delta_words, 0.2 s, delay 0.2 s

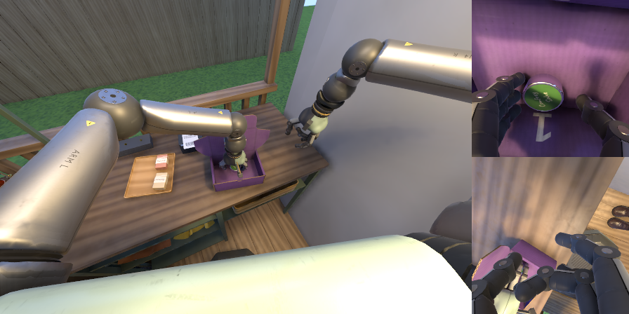R 244 454 429, -13 98 12, 72 18 -67, 6, tips 0 -45 145, 23 15 147, 0 -21 98, -23 14 147. L -11 623 414, -3 97 22, -98 1 -20, 70, tips 0 42 147, 23 -41 152, 0 -46 149, -23 -46 150. Base. Head -7 53. Camera 657, 0 80 60, 100 0 0

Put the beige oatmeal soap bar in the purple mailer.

R up 1t500500500i500500500m500500500r500499500 L left 8 up 70 near 5 tipleft 1 close 3t500495499i500496498m500498499r500499498 B500500500 E499501
